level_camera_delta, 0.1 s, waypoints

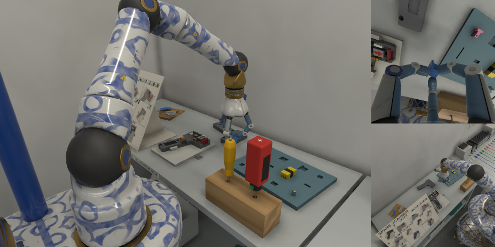R 142 419 787, 0 100 1, 50 1 -86, 19, tips 0 -16 132, 17 8 133, -16 8 133. Base. Camera 1303, -2 42 91, 100 5 0

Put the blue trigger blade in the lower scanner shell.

R430497532500501501486t500499500i494500497m506499497 B500500500
